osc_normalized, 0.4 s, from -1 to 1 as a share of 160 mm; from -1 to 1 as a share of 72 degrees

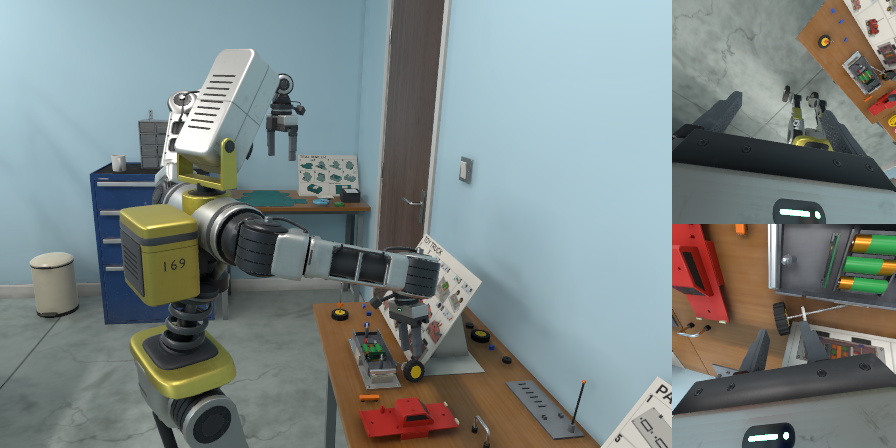R 480 -227 85, -3 -25 -97, 20 95 -25, 43. L 421 312 519, 0 0 -100, 0 -100 0, 110. Base. Camera -371 -960 721, 60 75 -27, 79 -62 4

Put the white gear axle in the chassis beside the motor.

[0.001, -0.025, -0.064, 0.000, -0.002, -0.003, 0.32, 0.000, 0.000, 0.000, 0.000, 0.000, 0.000, -1.00, 0.000, 0.000, 0.000]
